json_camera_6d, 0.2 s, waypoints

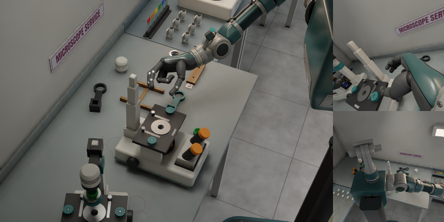R -12 -68 1436, -35 89 -30, -93 -32 14, 47, tips 15 16 124, 24 78 126, 6 78 126, -10 40 66, -21 39 60. Base. Camera 1186, 5 -68 -73
{"arm": {"position": [-0.012, -0.068, 1.436], "rotation": [-0.029, -0.331, -0.943, -0.935, -0.325, 0.143], "gripper": 0.047, "thumb": [0.015, 0.016, 0.124], "index": [0.024, 0.078, 0.126], "middle": [0.006, 0.078, 0.126], "ring": [-0.010, 0.040, 0.066], "little": [-0.021, 0.039, 0.060]}, "base": [0.000, 0.000, 0.000]}

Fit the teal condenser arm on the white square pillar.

{"arm": {"position": [0.014, -0.060, 1.475], "rotation": [0.213, -0.035, -0.976, -0.968, -0.140, -0.206], "gripper": 0.047, "thumb": [0.015, 0.016, 0.124], "index": [0.024, 0.078, 0.126], "middle": [0.006, 0.077, 0.125], "ring": [-0.010, 0.040, 0.066], "little": [-0.021, 0.039, 0.060]}, "base": [0.000, 0.000, 0.000]}
